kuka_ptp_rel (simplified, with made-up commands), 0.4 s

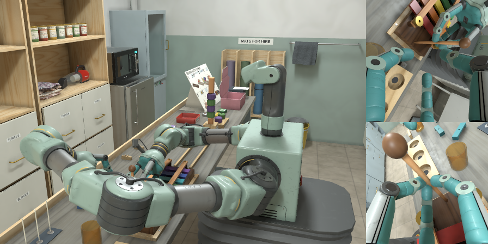R joints 76 20 -70 122 -126 53 -26, 399 167 143, 8 91 -40, 48 -39 -78, 6, tips 0 -10 146, 13 7 147, -6 4 146. L joints 114 57 -102 84 -70 112 -107, 451 256 200, -24 -68 -70, -10 -70 71, 46, tips 0 31 146, 27 -16 146, -26 -16 147. Torso joints 252. Base. Camera -51 1041 665, 31 -90 -30, -95 -32 -1

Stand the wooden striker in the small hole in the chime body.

R: PTP_REL {A1 -0.36, A2 0.14, A3 -0.14, A4 0.06, A5 -0.17, A6 -0.17, A7 -0.14}
R: GRIP(0.0)
L: PTP_REL {A1 -0.02, A2 -0.02, A3 -0.01, A4 -0.06, A5 -0.01, A6 0.03, A7 -0.05}
